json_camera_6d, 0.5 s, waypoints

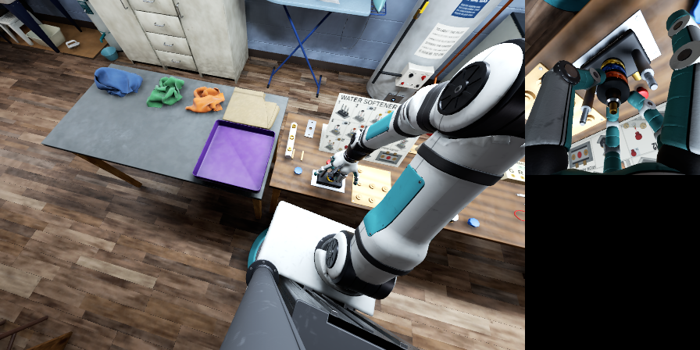R 340 -11 835, 0 40 92, 25 -89 38, 39, tips 0 -27 146, 89 -29 145, 16 23 147, -16 23 147, -89 -29 146. Base. Camera 1674, 0 -40 -92
{"arm": {"position": [0.340, -0.011, 0.835], "rotation": [-0.968, -0.232, 0.099, 0.252, -0.888, 0.384], "gripper": 0.039, "thumb": [0.000, -0.027, 0.146], "index": [0.089, -0.029, 0.145], "middle": [0.016, 0.023, 0.147], "ring": [-0.016, 0.023, 0.147], "little": [-0.089, -0.029, 0.146]}, "base": [0.000, 0.000, 0.000]}

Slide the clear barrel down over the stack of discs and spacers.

{"arm": {"position": [0.343, -0.028, 0.797], "rotation": [-0.968, -0.233, 0.096, 0.252, -0.894, 0.370], "gripper": 0.069, "thumb": [0.000, -0.043, 0.147], "index": [0.106, -0.034, 0.135], "middle": [0.026, 0.035, 0.147], "ring": [-0.026, 0.035, 0.147], "little": [-0.110, -0.035, 0.132]}, "base": [0.000, 0.000, 0.000]}
